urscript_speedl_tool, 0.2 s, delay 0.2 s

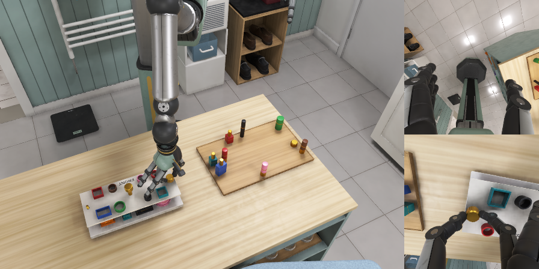R -104 1031 728, 0 100 1, -80 1 -60, 21, tips 0 -18 146, 23 105 127, 0 21 149, -23 103 128. L 369 807 1425, 0 100 0, -10 0 -100, 126, tips 0 76 145, 23 -74 147, 0 -74 147, -23 -74 147. Base. Camera 1122, 0 75 66, 100 0 0

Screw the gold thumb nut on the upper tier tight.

speedl(in_tool([0.001, 0.002, 0.001, 0.00, -0.01, 2.04]), a=5) # right
rq_move(243) # right
set_thumb([0.000, 0.000, 0.000]) # right
set_index([0.000, 0.000, 0.000]) # right
set_middle([0.000, 0.000, 0.000]) # right
set_ring([0.000, 0.000, 0.000]) # right
speedl(in_tool([0.000, 0.000, 0.000, 0.00, 0.00, 0.00]), a=5) # left
rq_move(0) # left
set_thumb([0.000, 0.000, 0.000]) # left
set_index([0.000, 0.000, 0.000]) # left
set_middle([0.000, 0.000, 0.000]) # left
set_ring([0.000, 0.000, 0.000]) # left
set_base([0.000, 0.000, 0.00])
